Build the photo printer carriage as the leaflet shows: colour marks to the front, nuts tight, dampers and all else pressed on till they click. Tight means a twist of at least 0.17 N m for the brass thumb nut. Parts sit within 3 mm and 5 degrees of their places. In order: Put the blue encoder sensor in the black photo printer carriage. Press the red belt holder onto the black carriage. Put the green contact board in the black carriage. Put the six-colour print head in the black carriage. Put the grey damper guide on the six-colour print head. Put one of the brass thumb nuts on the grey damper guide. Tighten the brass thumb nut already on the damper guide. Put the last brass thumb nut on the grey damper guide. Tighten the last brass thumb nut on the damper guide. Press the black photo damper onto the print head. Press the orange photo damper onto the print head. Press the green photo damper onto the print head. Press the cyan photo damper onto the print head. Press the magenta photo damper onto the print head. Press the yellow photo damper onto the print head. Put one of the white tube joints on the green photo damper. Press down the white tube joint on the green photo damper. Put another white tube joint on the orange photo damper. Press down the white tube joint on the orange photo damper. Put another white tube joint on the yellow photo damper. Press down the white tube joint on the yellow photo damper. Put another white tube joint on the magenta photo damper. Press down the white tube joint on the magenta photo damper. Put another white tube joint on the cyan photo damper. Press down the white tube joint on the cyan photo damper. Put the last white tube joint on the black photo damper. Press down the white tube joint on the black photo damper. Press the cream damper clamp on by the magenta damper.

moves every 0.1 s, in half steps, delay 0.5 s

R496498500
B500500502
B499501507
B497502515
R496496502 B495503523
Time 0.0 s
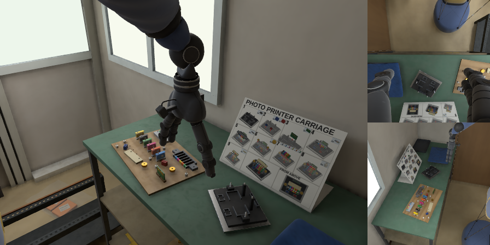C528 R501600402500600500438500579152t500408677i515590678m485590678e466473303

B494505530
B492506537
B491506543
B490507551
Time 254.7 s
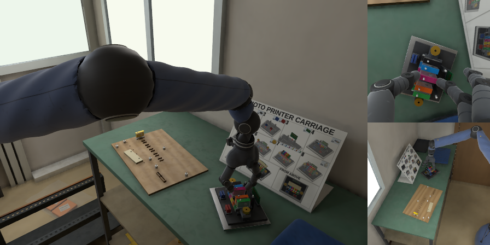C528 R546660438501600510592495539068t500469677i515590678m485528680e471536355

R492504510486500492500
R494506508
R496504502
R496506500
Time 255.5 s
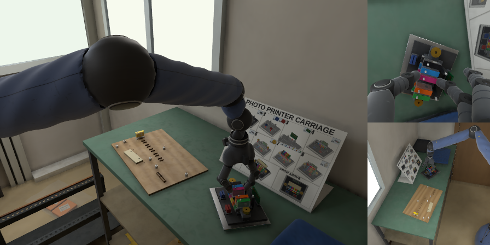C528 R546661439506600502592494540068t500469677i515590678m485528680e471533361

R498494502
hold
hold
hold
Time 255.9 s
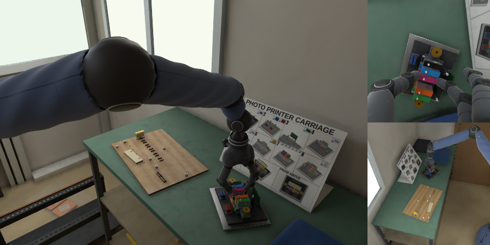C528 R546662439506600503592493540067t500470676i515590678m485528680e471534361

R496498502
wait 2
Rt500486500m500509500
Rt500485500m500511500
Rt500485500m500511500
Rt500494500
Rt500501500m500500499
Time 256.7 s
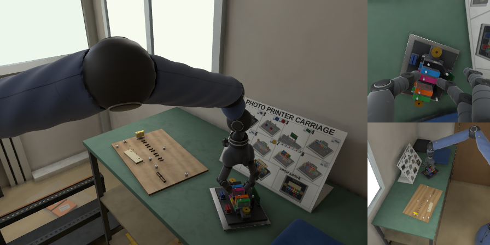C528 R546662439506600503592494540068t500469677i515590678m485528680e471534361

Rt500504500m500497499
Rm500497499
hold
Rm500499499
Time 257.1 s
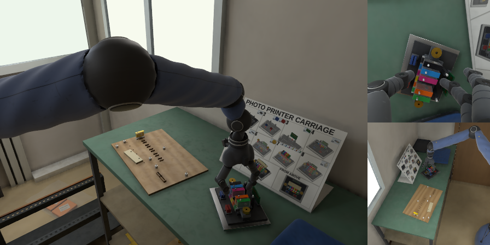C528 R546662439506600503592494540087t500455676i515590678m485539680e471534361

Rm500500499
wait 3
R498474502
R494452506
R471450527498498500500
R446460552498494502500
R430474574500492502500
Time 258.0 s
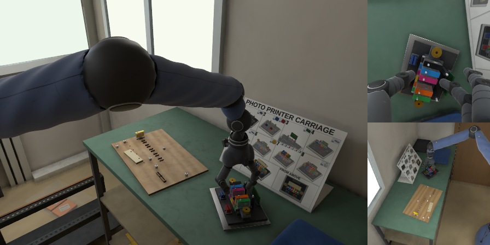C528 R546662439506600503592493540083t500458677i515590678m485536678e471534361

R419482586500492502500
R413486590500492502500
R413488592500490500500
R411490591500490502500
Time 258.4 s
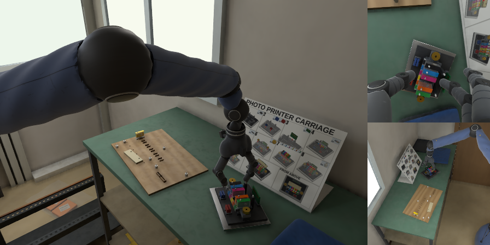C528 R542654443506600502591494541083t500458677i515590678m485537678e470530361

R409494593500492502500
R413496594500492502500
R411496593500490502500
R411498591500490502500
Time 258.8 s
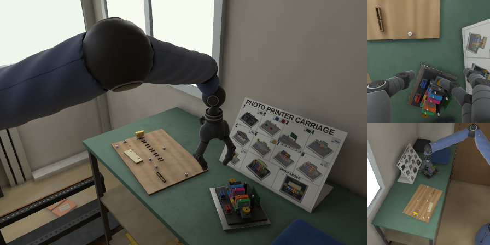C528 R525650462505600503588494547083t500458677i515590678m485537678e470528367

R411498591500490502500
R411500589500490502500
R411502591500490502500
R413502590500492502500
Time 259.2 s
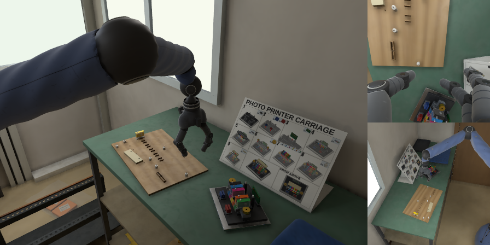C528 R506649482504600502585495553083t500458677i515590678m485537678e471529379

R413502590500492502500
R413504590500490500500
R413506590500490500500
R411510589500492502500
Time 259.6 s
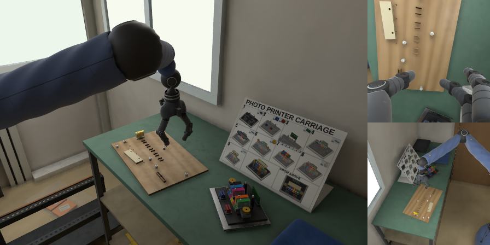C528 R487649503503600502581496559083t500458677i515590678m485537678e472532395

R418510586500492502500
R434510566500492500500
R451508547502494500500
R459506537502496500500e487532548
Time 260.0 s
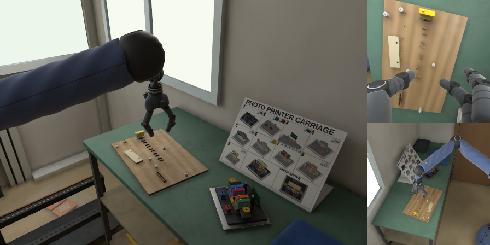C528 R468650523503600502576497564083t500458677i515590678m485537678e472540413

R463506533500496500500e483518548
R465510533500496500500e483518546
R467514533e483520544
R475520525502498500500e487512530
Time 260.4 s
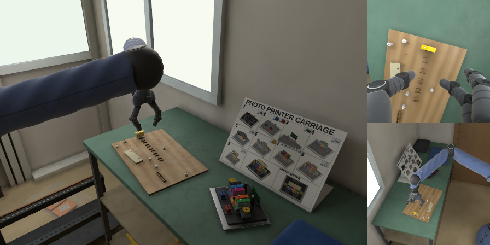C528 R453653541502600501573498569083t500458677i515590678m485537678e469553432

R484528512e489508524
R492518504e494504514
hold
hold
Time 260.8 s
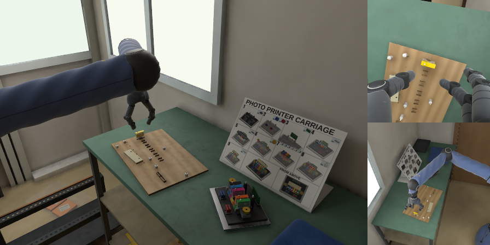C528 R445656549501600501571498571083t500458677i515590678m485537678e466557442

hold
hold
R498496496
R500496492
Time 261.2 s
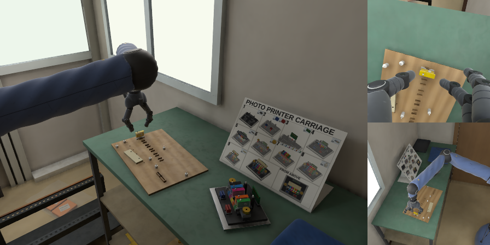C528 R442661552502600501570498571083t500458677i515590678m485537678e464558446

hold
hold
hold
R498500498
R496512498e496504510
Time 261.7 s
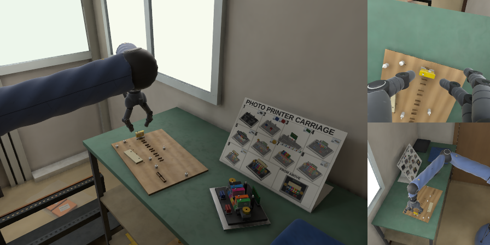C528 R442661552501600502570498571083t500458677i515590678m485537678e464557446

R496526496e494494510
R498528496e494494510
R500520498e494496510
R500508498e498506506
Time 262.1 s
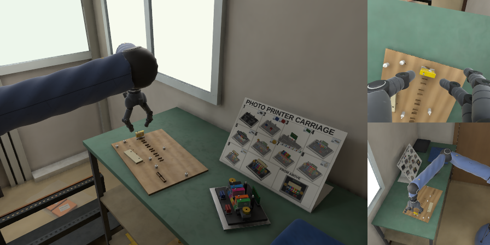C528 R442660552501600502570498571083t500458677i515590678m485537678e464556446

Re500506502
hold
hold
Rt500512500m500490500
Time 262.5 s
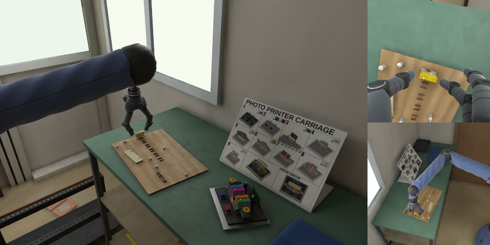C528 R441666552501600502570498571083t500458677i515590678m485537678e463555447

hold
Rm500490500
Rt500504500m500491500
Rt500506500m500490500
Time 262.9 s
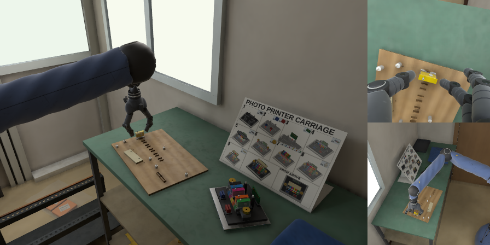C528 R442667552501600502570498571083t500458677i515590678m485537678e462553447

Rt500508499m500489499
Rt500511498m500487498
Rt500512497m500484496
Rt500513496
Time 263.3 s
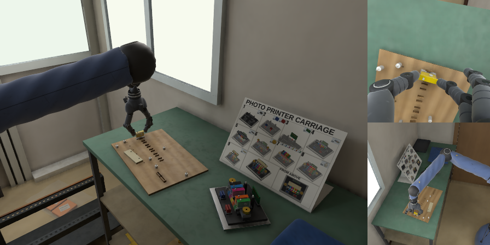C528 R442667552501600502570498571070t500468677i515590678m485529679e462553447

Rt500514495
hold
hold
R500476496e496490504
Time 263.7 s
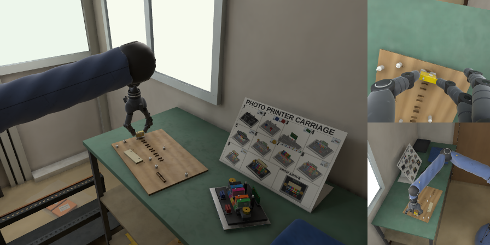C528 R442667552501600502570497571068t500469678i515590678m485528680e462553447

R504454492e496470494
R521442475
R537442453500504500500
R556446434500508500500
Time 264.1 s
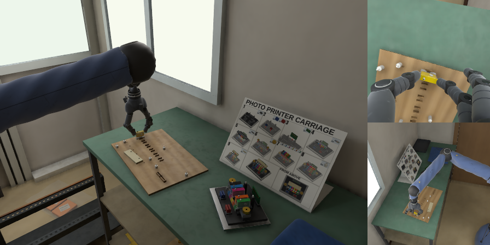C528 R442667552502600502570497571067t500470677i515590678m485529681e462553447

R568454420500508500500
R574464416500508502500
R579470414500508500500
R581474410500508500500
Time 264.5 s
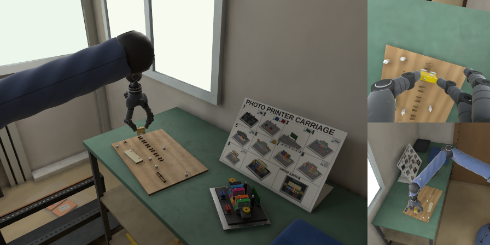C528 R445659548502600502570497571067t500471676i515590678m485530681e462545444

R581474408500508500500
R579476408500508500500
R579480410500510500500
R579482410500510500500
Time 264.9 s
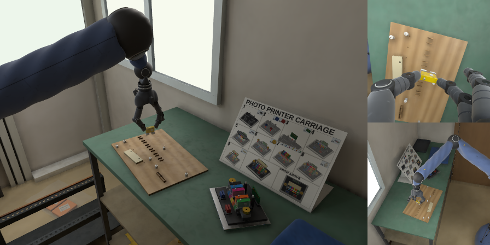C528 R460650531502600502575497567067t500471676i515590678m485530681e463529428

R581484410500508500500
R581486410500508498500
R581486408498508498500
R579488408498508500500e495486456
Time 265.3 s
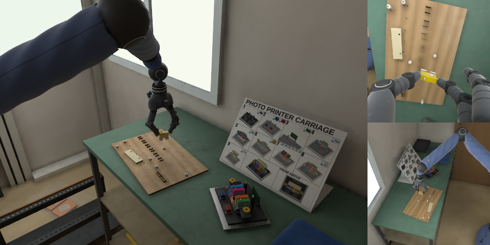C528 R477646511502600503579497562067t500471676i515590678m485530681e464519409

R579490410500510500500e495488458
R579492410500510498500
R581492410500508498500
R579494412500508498500
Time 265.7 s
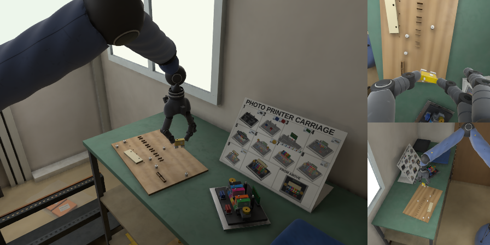C528 R495643492502600503583497556067t500471676i515590678m485530681e464514393

R581496410500508498500
R577500410498508498500
R575500414498510498500
R568504422500508498500
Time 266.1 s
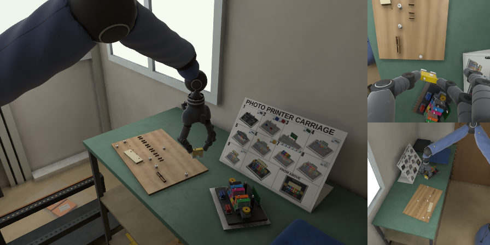C528 R513642472502600503586497551067t500471676i515590678m485530681e462510381

R560506432500506498500
R552510441498506498500
R541512451498506498500
R525520471
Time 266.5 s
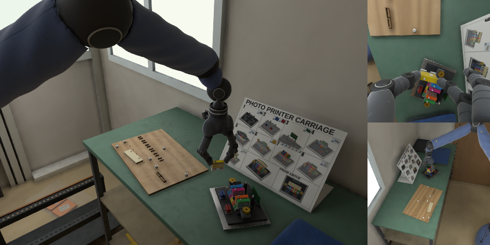C528 R531642452503600503589497545067t500471676i515590678m485530681e462510372

R510524486e514522514
R502516494e509516518
hold
hold
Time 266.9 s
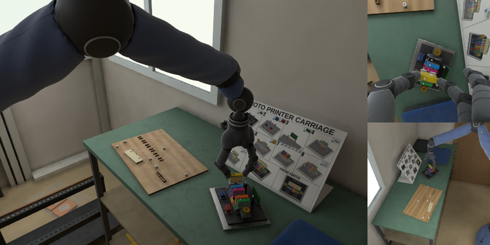C528 R544645437503600503591496541067t500471676i515590678m485530681e463513367

hold
hold
R498498502
R498498504
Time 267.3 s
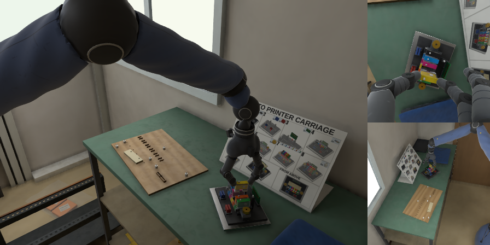C528 R547650434503600502592496540067t500471676i515590678m485530681e464515366

R498498506
R496498504
R496498502
hold
hold
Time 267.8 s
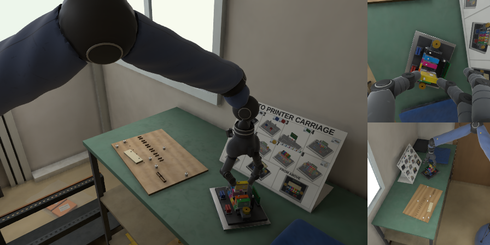C528 R547649434503600502592496540067t500471676i515590678m485530681e464515366

R496508504494500494500
R494518506488500490500
R490524510484500488500
R490524508484500486500
R492524508484500486500
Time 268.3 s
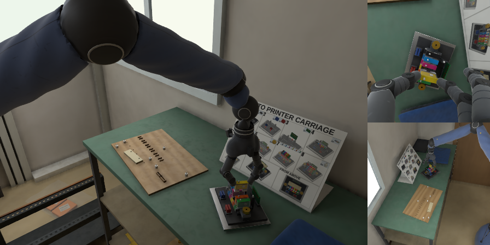C528 R547650435503600502592496540067t500471676i515590678m485530681e464515367

R492520506484500486500
R494514504
hold
R498498498512500500500
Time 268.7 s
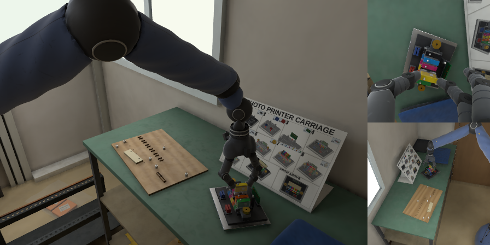C528 R546654436509599495591493540067t500471676i515590678m485530681e465515372

R496494496522500503500
R494494494516500502500
R494498496508500502500
R498504500506500506500
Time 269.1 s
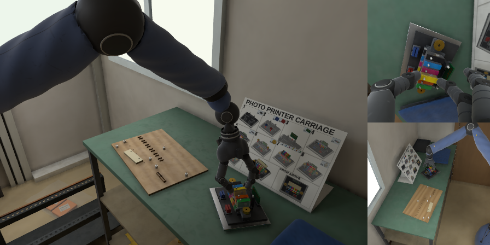C528 R545659437518597485591489541067t500471676i515590678m485530681e465515380

R502504498508500510500
R502504496506500508500
hold
hold
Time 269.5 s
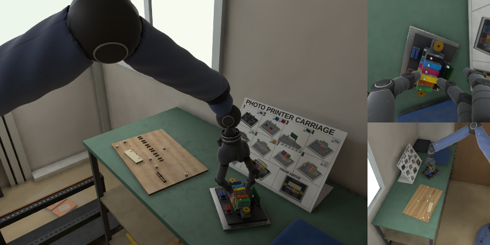C528 R545658436517598495591486540067t500471676i515590678m485530681e465516371

hold
R500504498504500504500
R502508494506500508500
R502510494
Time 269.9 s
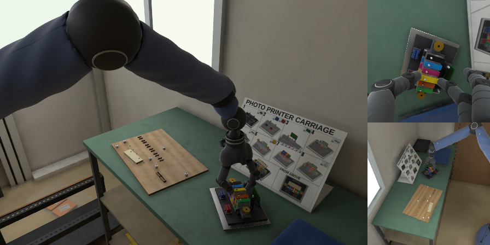C528 R545659436512599499591489539066t500472676i515590678m485531681e466518367

R498506498
R496502502
R496504502
R498504500502500500500
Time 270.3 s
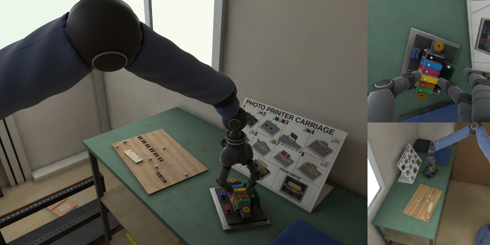C528 R546659435510599500592490539066t500472676i515590678m485531681e466519367

R498502500
R498498500
R498494502
hold
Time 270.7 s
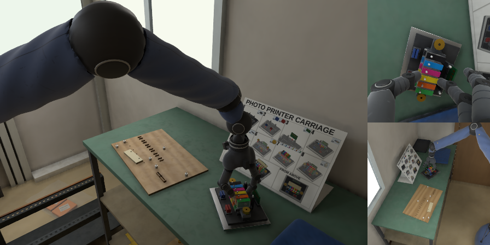C528 R546662435508600502592492539066t500472676i515590678m485531681e467521366

hold
hold
R498498500
hold
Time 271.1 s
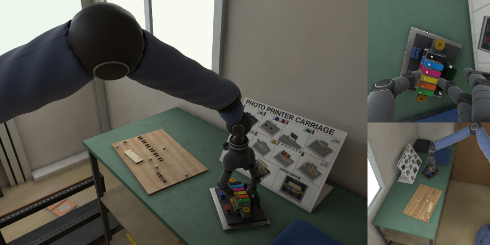C528 R546662435508600503592491539066t500472676i515590678m485530681e467521365

hold
Rt500487500m500505500
Rt500486500m500509500
Rt500485500m500511500
Rt500491500m500507500
Rt500498501m500500499
Rt500502501m500497498
Rt500503500
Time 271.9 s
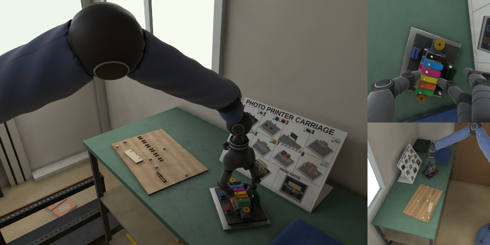C528 R546662435508600503592492539068t500469676i515590678m485530681e467521365

hold
Rm500500499
hold
hold
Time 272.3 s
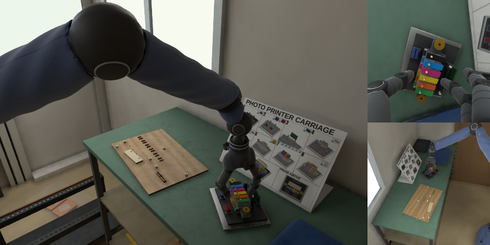C528 R546662435508600503592492539087t500455677i515590678m485539680e467521365

hold
hold
R496496500
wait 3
R498474500t500508500i500492500m500491500
R494454504t500511500i500488500m500488500
R475446519500496500500t500511500i500489499m500488500
R455456539498494500500t500512500i500490499m500488500
R434470556498490502500t500511500i500489500m500495500e495480532
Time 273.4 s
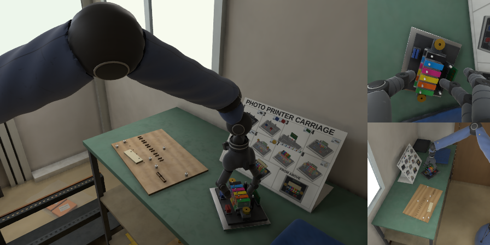C528 R546662435508600503592492539083t500458676i515590678m485536678e467521365

R420486572500488504500t500510500i500488500m500495500e499488536
R414498578500488502500t500505500i500488500m500497500
R410508579500486502500t500503500i500488500
R410516577500486504500i500488500
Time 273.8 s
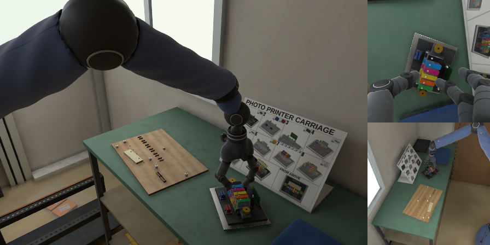C528 R543653437508600503591491541059t500469676i515577678m485525678e465517364

R416522574500488504500i500488500
R424528566500488502500i500488500
R434534556500488502500i500488500
R449536545500490502500i500488500
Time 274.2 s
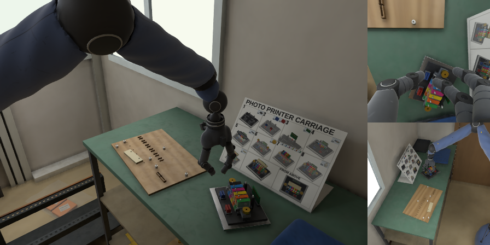C528 R526651453507600503587493548038t500480676i515562678m485518678e463512369

R461540531502494502500i500488500
R477538517502496502500i500488500
R490534506i500488500
R496518500i500488500
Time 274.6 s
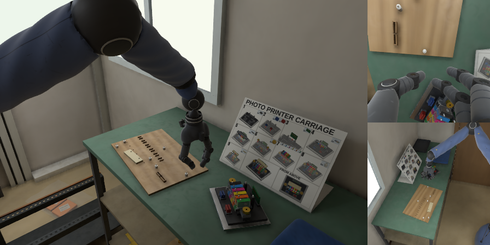C528 R509657468505600503582494557029t500481676i515548678m485518678e465515377

Ri500488500
Rt500502499i500499499m500498499
Rt500508498i500498499m500494498
Rt500499500i500498500m500499500
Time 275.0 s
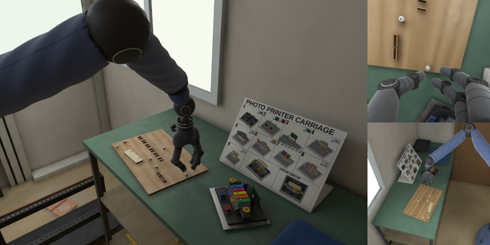C528 R502666474504600503580495560022t500481676i515533678m485518678e467520383

Rt500502499i500494499m500498499
Rt500496501i500495500m500503501
R500498498
hold
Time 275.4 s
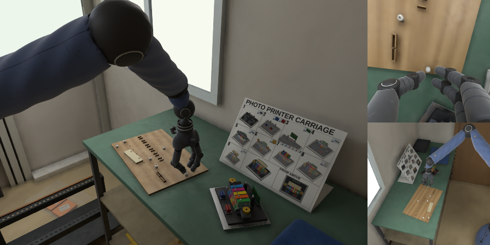C528 R502668474504600504580495560016t500482676i515523678m485517678e468521383

Ri500499501
hold
hold
R498504500500488500500
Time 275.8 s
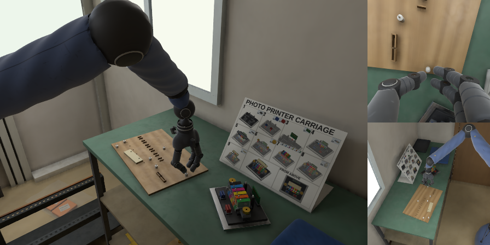C528 R502668474504600504580495560012t500483676i515519677m485515677e468521383

R498510498500478500500
R498516498498478500500
R500518498498482500500
R498518500500490500500
R498514500
hold
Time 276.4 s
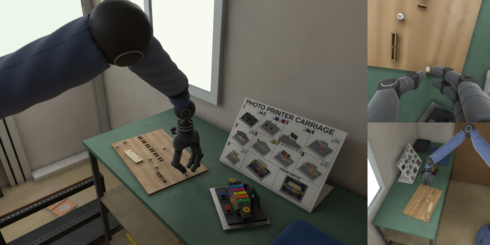C528 R502668474503600504577495563013t500481676i515518678m485517678e468521384

hold
hold
hold
R500502500t500504501i500494500m500495500
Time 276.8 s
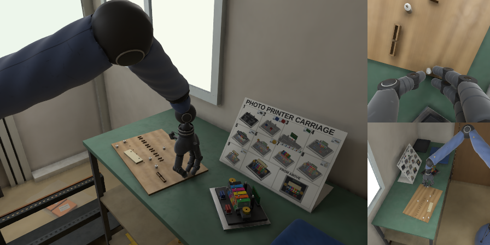C528 R502673474503600503568496573013t500481676i515517678m485517678e468522386

hold
R500504500t500504500i500494499m500495500
Rt500506500i500494500m500495500
Rt500501500i500499500m500495500
Rt500501499i500498499m500499499
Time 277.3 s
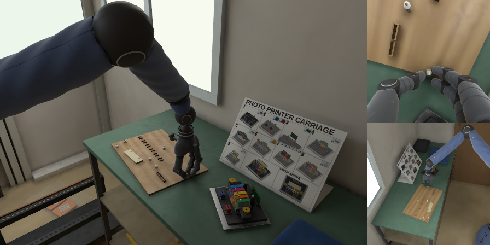C528 R502674474503600503568496573013t500481676i515517678m485517678e469523387

Rt500504498i500496498m500499499
Rt500506498i500495498m500499499
R498500500
R498482500
